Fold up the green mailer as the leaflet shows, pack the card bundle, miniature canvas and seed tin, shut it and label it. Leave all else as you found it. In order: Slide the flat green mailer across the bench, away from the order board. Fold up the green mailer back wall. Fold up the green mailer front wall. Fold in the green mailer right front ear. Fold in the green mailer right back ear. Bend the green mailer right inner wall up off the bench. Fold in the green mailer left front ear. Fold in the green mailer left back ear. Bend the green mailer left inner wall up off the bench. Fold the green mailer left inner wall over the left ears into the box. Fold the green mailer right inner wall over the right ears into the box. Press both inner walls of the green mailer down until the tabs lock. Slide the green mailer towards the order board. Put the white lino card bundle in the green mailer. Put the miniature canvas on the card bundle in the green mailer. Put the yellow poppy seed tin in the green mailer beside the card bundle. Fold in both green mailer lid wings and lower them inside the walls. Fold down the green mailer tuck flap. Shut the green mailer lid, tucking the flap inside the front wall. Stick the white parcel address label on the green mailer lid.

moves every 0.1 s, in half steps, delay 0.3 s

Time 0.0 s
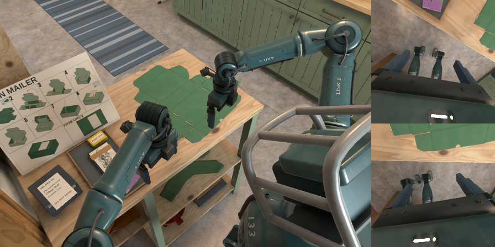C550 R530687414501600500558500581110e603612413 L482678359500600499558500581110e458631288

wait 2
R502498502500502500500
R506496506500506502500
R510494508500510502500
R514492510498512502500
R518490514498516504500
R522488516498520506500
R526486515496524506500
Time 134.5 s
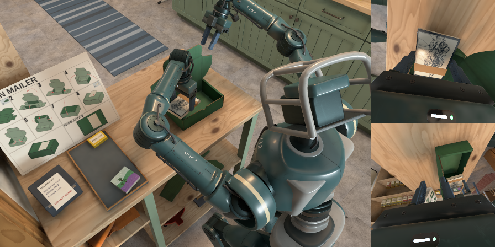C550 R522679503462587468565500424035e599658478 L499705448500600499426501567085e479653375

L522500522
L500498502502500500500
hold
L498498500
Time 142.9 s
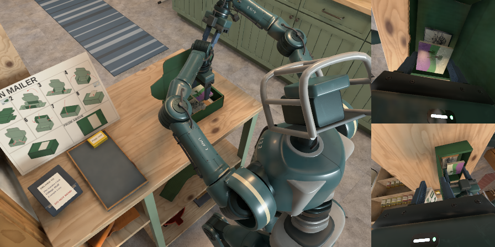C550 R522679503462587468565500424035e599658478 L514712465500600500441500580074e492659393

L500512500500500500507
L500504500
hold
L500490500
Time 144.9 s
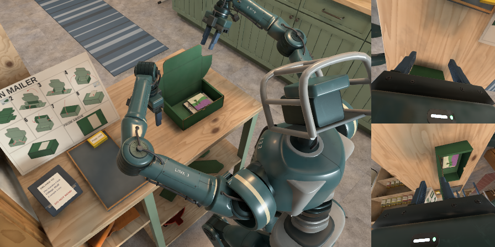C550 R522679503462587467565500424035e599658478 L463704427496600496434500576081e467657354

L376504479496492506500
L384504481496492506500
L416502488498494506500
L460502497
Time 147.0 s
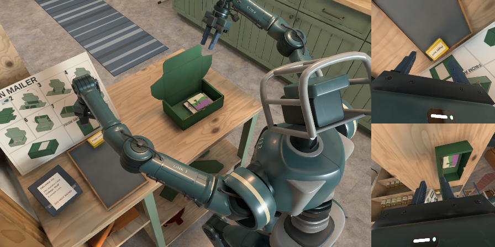C550 R522679503462587467565500424035e599658478 L416711418494600498401495514081e466666362

L492516500512446500500
L492516502512446500500
L492518502512446500500
L490524502510448500500
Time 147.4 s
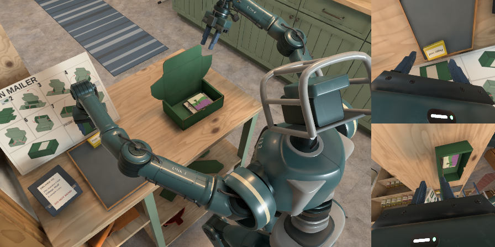C550 R522679503462587468565500424035e599658478 L414714419494600503403495475081e465667359

L492538500510452500500
L494550500508460500492
L496542500506476500500
L498524502502492500484
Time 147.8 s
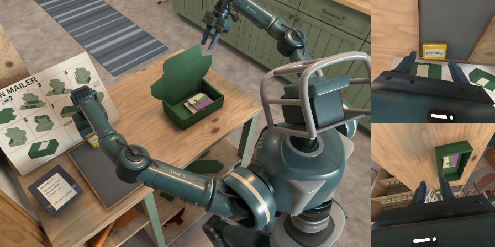C550 R522679503462587467565500424035e599658478 L413718419491599508419498441081e464668356

L500510500
hold
hold
L500496498500500500495
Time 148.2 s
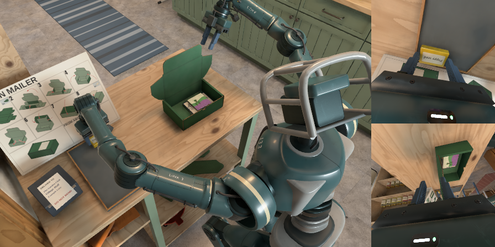C550 R522679503462587467565500424035e599658478 L412725419490599510429500429066e462671353

L508452494500502500500
L522404494500506500500
L564404499500528500500
L602440508498552500500e505462454
L618474513498566500500e503474456
L622484517498570500500
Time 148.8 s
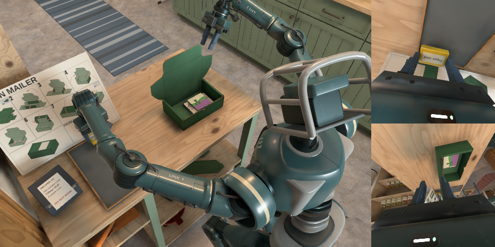C550 R522679503462587467565500424035e599658478 L414716418490599510428500430065e463667351

L626490519500572498500
L626492519500572498500
L624492519500572498500
L625492523500572500500
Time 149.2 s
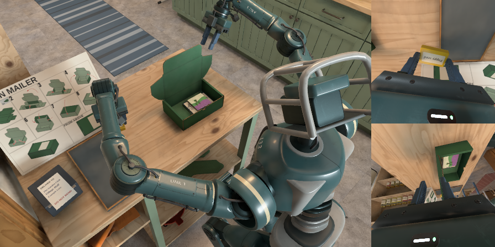C550 R522679503462587467565500424035e599658478 L436707421494599513406499466065e464661343

L621494533498572500500
L619496547498572500500e513486558
L612500568500568500500e522486582
L604502584500564498500e530492597
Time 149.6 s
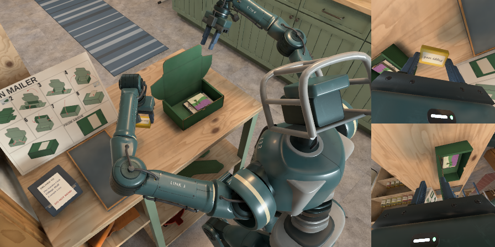C550 R522679503462587467565500424035e599658478 L462705425502599514401499517065e464661343

L596504592500560498500
L588502590500556500500
L555502557502536500500
L523500524502514500500
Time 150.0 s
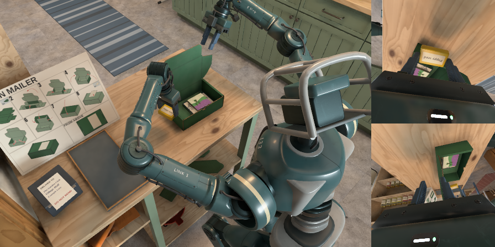C550 R522679503462587468565500424035e599658478 L485705438508599511421500562065e468658359

hold
hold
hold
hold
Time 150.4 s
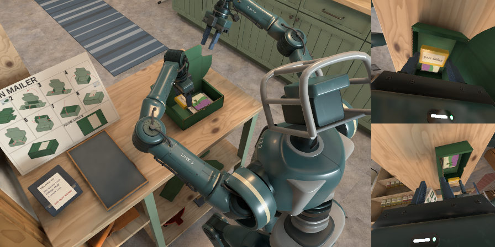C550 R522679503462587468565500424035e599658478 L498705451511599508441500581065e475659374

hold
hold
L498500498
hold
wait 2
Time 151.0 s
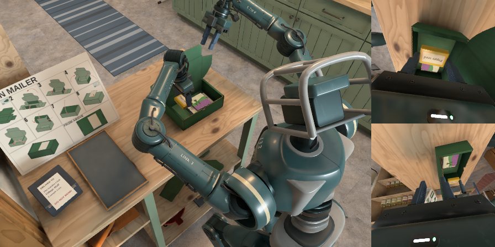C550 R522679503462587467565500424035e599658478 L497705451511599508441500580065e475659373

L492538510
L486576516
L488598514
L496592506
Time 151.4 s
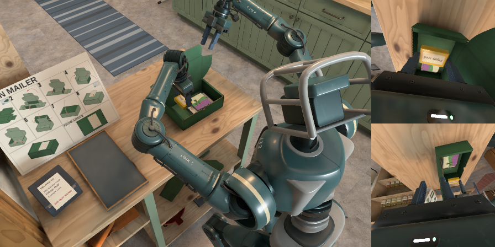C550 R522679503462587467565500424035e599658478 L497705451511599508441500580065e474659373

L500566500
L500536500500500500510
L500510500500500500506
hold
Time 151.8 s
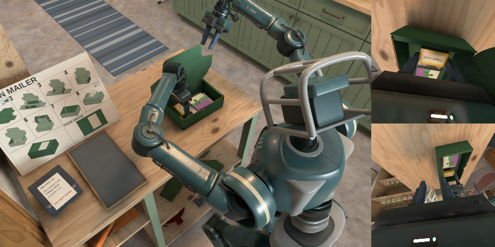C550 R522679503462587467565500424035e599658478 L495723453511599508441500580065e472667375

hold
L500492500e502488496
L500450500
L500404500
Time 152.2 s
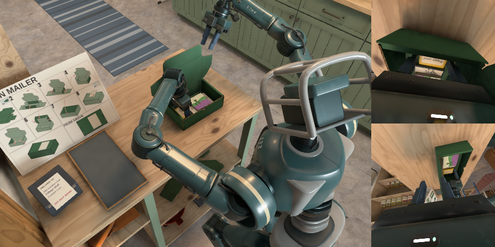C550 R522679503462587467565500424035e599658478 L495728453511599508441500580071e472670375

L496378494502500500497
L488378486502500498489
L471390471504500494500
L455400457506500490489
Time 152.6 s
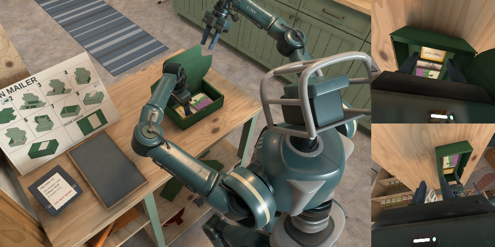C550 R522679503462587467565500424035e599658478 L495718453511599508441500580071e473665375

L439412455510500486500
L427422464516500480491
L418450490521500470500
L410474516527502461494
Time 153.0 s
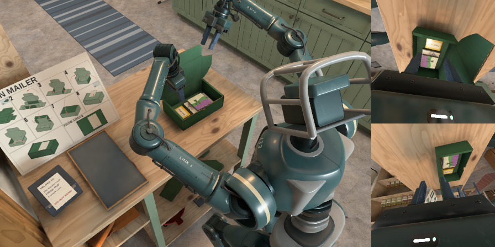C550 R522679503462587467565500424035e599658478 L490694448515598511440500580051e473657368

L411494534529502459500
L417498538529500461500
L449500525519500476500
L480500512508500490500
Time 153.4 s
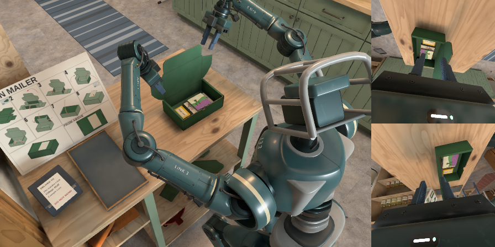C550 R522679503462587468565500424035e599658478 L473683445535590525441500581036e469660362

hold
hold
hold
hold
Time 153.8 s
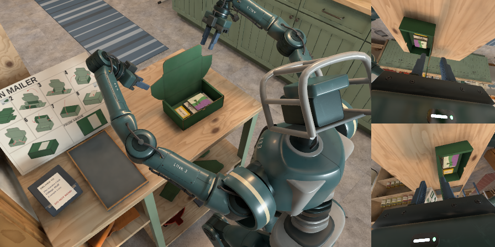C550 R522679503462587468565500424035e599658478 L462682450551577537441500581036e469666368

R514528486496508498490 L514528508496494498490
R525556469494514494478 L528554515494490494478e484520482
R515564468494512494500 L534562521494492496500
R493554474496506498476 L530548519498496498476
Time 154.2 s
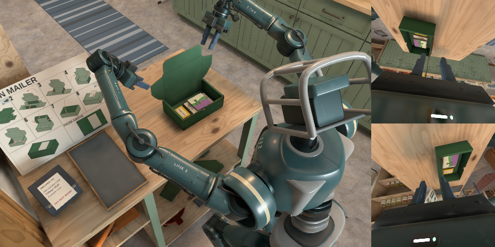C550 R522679502462587468565500424035e599658478 L462683450551578537441500581036e469665368

R482558484 L518534516
R486550496 L506522512
R488550496 L506516510
R488552494500498494500
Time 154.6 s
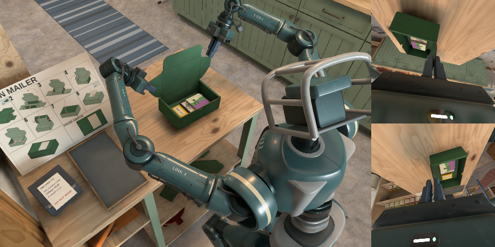C550 R525687497460586468559497419002e610662482 L469693453551578538437504577004e467670366

R494552488504512498500 L512516504502488502500
R500552480510528504500 L520516496508470508500
R503552474512540506500 L528516487512460510500
R501554472508550506500e572494498 L532516487510452506500
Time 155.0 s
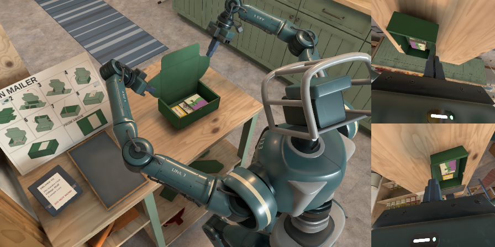C550 R525687496459586470558499418000e611662483 L468694453550577539436502577002e466671365

R499554472502560506500 L532518491506442500500
R497554472498564506500 L534518493506436496500
R497550476498566506500 L534520495506436492500
R501542476498564508500 L536522495506438488500
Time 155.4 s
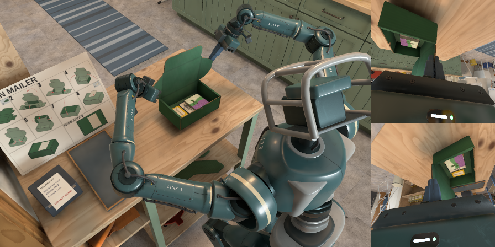C550 R527687492445583493528510404000e627660483 L472694449527574561415488551002e461671346

R499544476498562510500 L536524497506440488500
R495546476498562512500 L536528501508440486500
R491548476496564514500e462460483 L536528503512438484500
R490550478496564516500 L536528507516442482500
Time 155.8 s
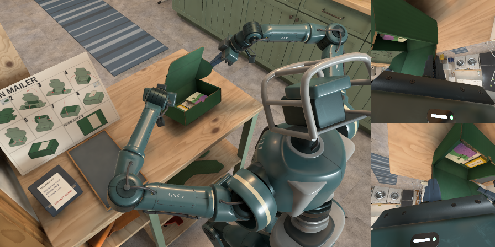C550 R528689486440577521481512403000e635655480 L477695447494566575402484506004e462666334

R492542480498562518500 L532520509520442484500
R494544480500560522500 L534520509526444483500
R494520480507556532500 L524510505534444495500
R501516476515540534500 L520514498538460507500
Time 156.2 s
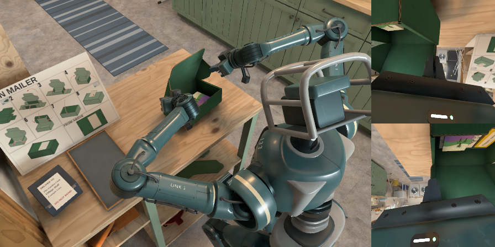C550 R527694480446569548439507421000e630647476 L483699446462557573409489461003e463661341

R508522480525522531500 L516524494538480515500
R510526486529508527500e452504495 L510526490536494519500
R508524486529502525500 L510526490532498519500e507520536
R508524490528498521500 L514530492528502519500e543452555
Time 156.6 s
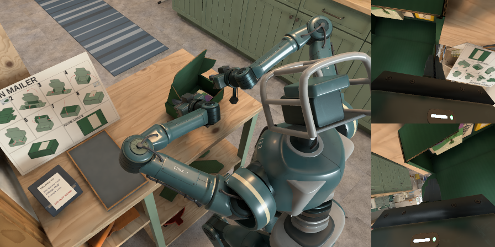C550 R527699476453554570416496446000e615643473 L489702447439540568426503433002e467662359

R508526494528494515500 L510538492520506522500e594388578
R508522496526494511512 L502544488512506522500e630378591
R504514496516496508500 L496540486504504514500e602430568
R498506500506498502500 Le547482533
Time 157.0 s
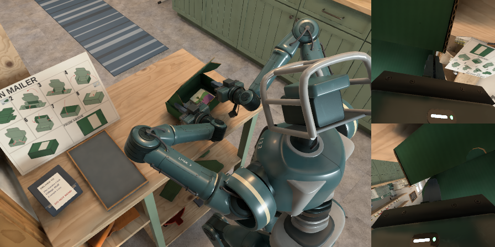C550 R529704474446529579417494445000e605645473 L491704445435513575425508434003e470661368

hold
R500504502500500498504
R510502490500498498500
R523498475498498494504
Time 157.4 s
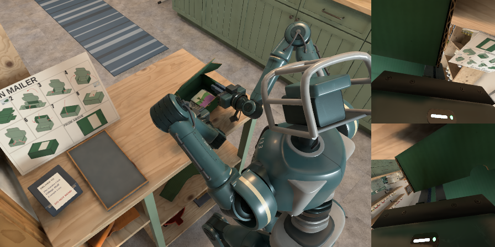C550 R530706473442519580419496442011e599648473 L491705446436499577423506436002e489644380

R537492473486498484500
R548486483471498473504e594464502
R554480501457500465500e634466501
R558474519449506463508e646480499 L488538488
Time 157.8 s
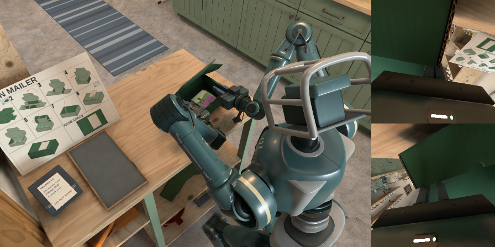C550 R533705469442521579419497441019e600647472 L491705445437498578422506437002e490644380

R557464523445518467500
R556452521443530473510
R540440501444536483500
R516434486446538493504
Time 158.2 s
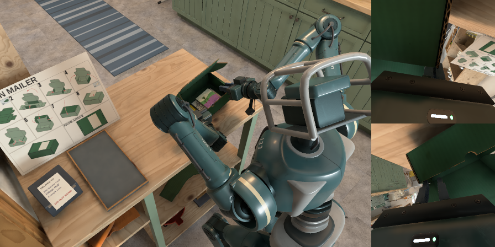C550 R539701467446555563422494438021e622642473 L495705445441498581419509442003e490644380

R508434480448542497500
R502440482450544499503e488476482
R486450484454548499500
R472460487460552501503
